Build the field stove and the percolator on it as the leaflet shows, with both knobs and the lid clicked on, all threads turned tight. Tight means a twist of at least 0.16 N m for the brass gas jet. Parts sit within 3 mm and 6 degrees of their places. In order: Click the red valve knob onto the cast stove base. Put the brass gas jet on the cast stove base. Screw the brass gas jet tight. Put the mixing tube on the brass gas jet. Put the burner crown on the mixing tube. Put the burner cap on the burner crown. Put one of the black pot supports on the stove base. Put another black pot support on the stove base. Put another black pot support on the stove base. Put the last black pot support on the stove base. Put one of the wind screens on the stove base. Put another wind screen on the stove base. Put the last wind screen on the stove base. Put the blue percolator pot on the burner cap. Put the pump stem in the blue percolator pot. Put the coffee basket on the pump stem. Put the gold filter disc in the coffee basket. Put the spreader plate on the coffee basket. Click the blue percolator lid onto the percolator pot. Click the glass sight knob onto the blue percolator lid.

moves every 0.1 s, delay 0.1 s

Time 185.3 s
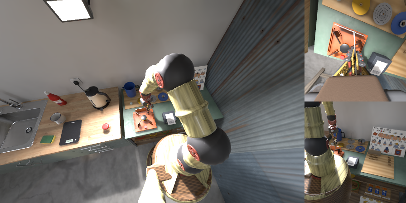C560 R490712352502600500583499556002e520555304

R453493476500517501500
R456498477499516501500
R464506480499514501500
R473513485500511501500
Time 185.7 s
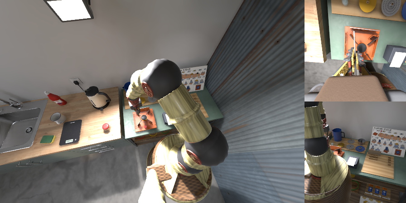C560 R469710341502600500595498531002e508556298

R483520490500507502500
R490525495
R497529497500501501500
R500529499
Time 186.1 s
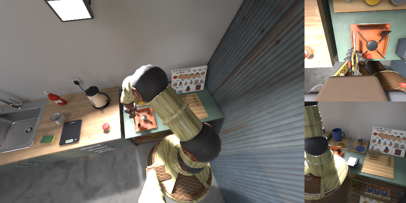C560 R462718338501600499597499523002e503561299

R501530499
R502529499
R501524499
R502518499
